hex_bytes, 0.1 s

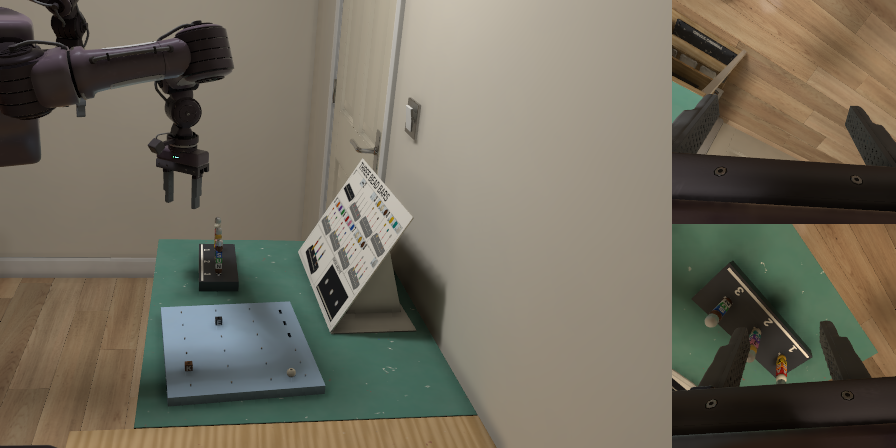R -303 569 1552, 0 100 0, -92 0 40, 60. L -644 445 1842, 0 100 0, -61 0 79, 110. Base. Camera 764, 3 36 93, 100 -8 0

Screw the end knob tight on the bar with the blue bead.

done
